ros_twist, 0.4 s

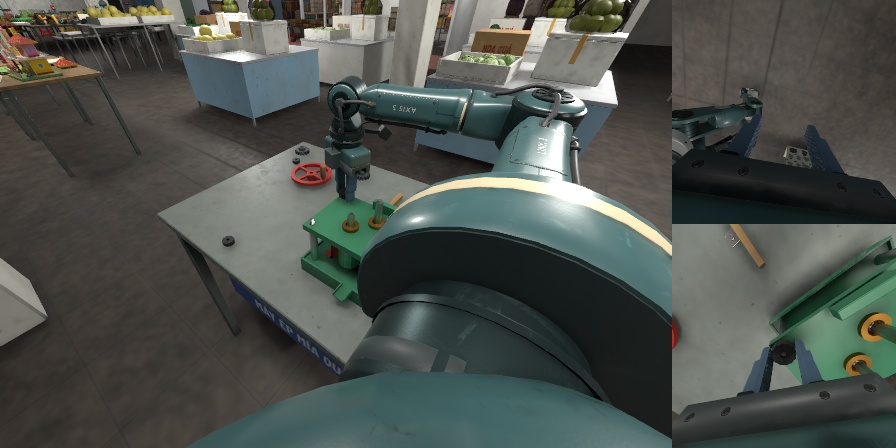R 358 -496 963, 0 0 -100, -91 41 0, 31. L 299 381 1077, 0 1 -100, 100 2 0, 60. Base. Head -54 41. Camera 78 -68 1308, 44 -61 -66, -81 -58 0

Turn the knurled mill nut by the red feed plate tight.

right_twist: {linear: {x: 0.000, y: 0.000, z: 0.000}, angular: {x: 0.00, y: 0.00, z: -0.04}}
right_gripper: {position: 0.001}
left_twist: {linear: {x: 0.000, y: 0.000, z: 0.000}, angular: {x: 0.00, y: 0.00, z: 0.00}}
left_gripper: {position: 0.060}
cmd_vel: {linear: {x: 0.000, y: 0.000}, angular: {z: 0.000}}
head: {pan: 0.00, tilt: 0.00}
